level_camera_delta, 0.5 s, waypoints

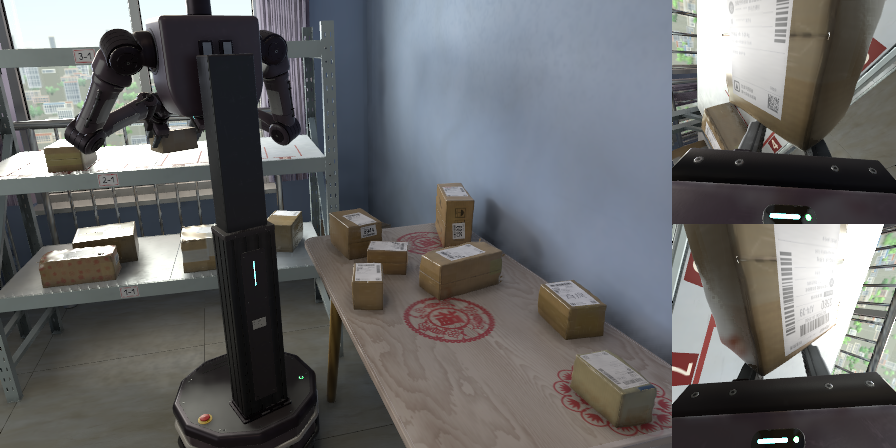R -598 322 2060, -44 73 52, -49 -68 54, 40. L -727 323 1945, -46 73 50, 49 68 -55, 40. Base. Camera 704, -1 34 94, 100 3 0

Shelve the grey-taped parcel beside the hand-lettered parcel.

R494498493501499501500 L508497505501500499499 B515491535
